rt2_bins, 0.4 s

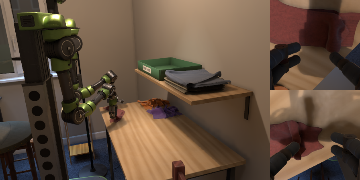R 331 134 53, 0 0 -100, -34 -94 0, 50, tips 0 -34 146, 12 33 147, -12 33 147. L 330 423 79, 14 2 -99, -53 84 -5, 46, tips 0 32 146, 12 -31 146, -12 -31 147. Base. Camera 322 -1433 670, 11 96 -27, 99 -13 -6

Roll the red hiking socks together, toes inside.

0 129 133 128 128 128 128 137 128 122 128 128 134 128 128 134 128 128 125 126 127 130 130 173 128 122 128 128 134 128 128 135 128 128 128 128
